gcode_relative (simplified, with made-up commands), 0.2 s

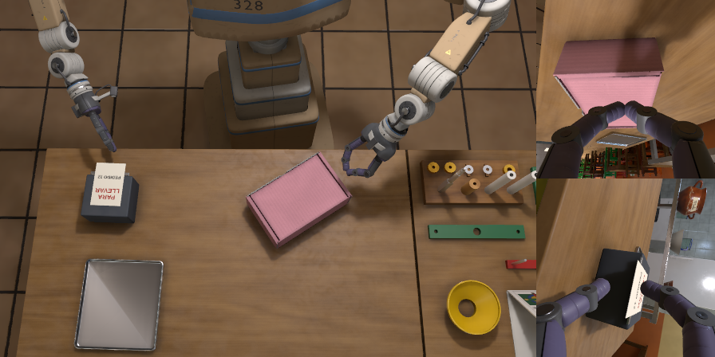R 330 -468 880, 88 33 -34, 32 13 94, 30, tips 0 -24 146, 0 22 147. L 507 122 938, 23 -53 -82, 91 40 0, 0, tips 0 6 145, 0 -7 146. Base. Camera 870 -143 2103, -30 5 -95, 16 99 0

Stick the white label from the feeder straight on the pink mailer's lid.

T1 G91 G1 X5.9 Y-0.5 Z-0.8 A0.0 B0.0 C0.0 S30.0
